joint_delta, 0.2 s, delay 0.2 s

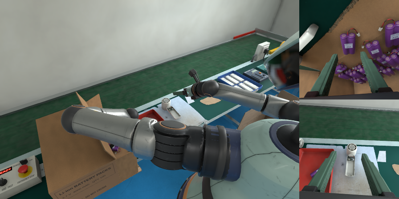R joints 73 -12 -84 63 -144 48 47, 550 244 245, 59 54 -59, 67 -74 -1, 56. L joints 60 82 -99 103 -131 74 -45, 299 548 60, -6 49 -87, -99 -12 1, 51. Torso joints 389. Camera -219 209 823, 74 20 -64, 24 -97 -2

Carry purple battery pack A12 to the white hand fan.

L479480490476484471509502
